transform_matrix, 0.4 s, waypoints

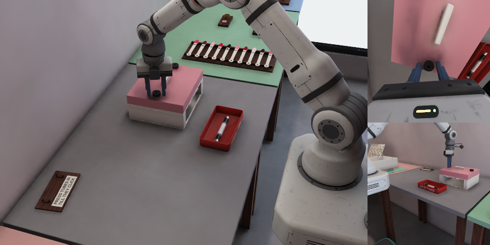R 632 -204 124, 0 0 -100, -92 -39 0, 38. Base. Camera 119 924 992, 27 -73 -63, -94 -33 -2
matrix: 0.394 -0.919 -0.004 0.632 -0.919 -0.394 0.000 -0.204 -0.002 0.004 -1.000 0.124; gripper: 0.038
base: 0.000 0.000 0.000

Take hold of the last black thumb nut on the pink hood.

matrix: 0.593 -0.805 -0.004 0.632 -0.805 -0.593 -0.001 -0.205 -0.001 0.004 -1.000 0.124; gripper: 0.000
